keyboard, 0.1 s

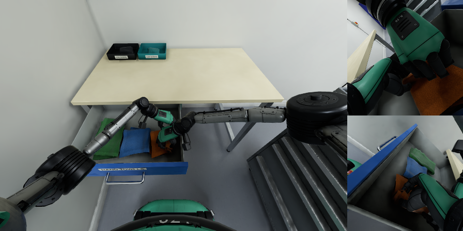R -32 591 282, 4 100 0, -100 4 0, 23, tips 15 28 125, 21 66 125, 4 66 125, -12 66 122, -27 68 109. L -33 592 385, 7 100 1, -100 7 1, 23, tips 15 -28 124, 21 -66 126, 4 -66 125, -13 -65 122, -28 -68 109. Base. Head 0 44. Camera 1297, 0 77 63, 100 0 0

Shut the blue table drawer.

R> d2 l1 x1 L> d2 r1 l1 x1
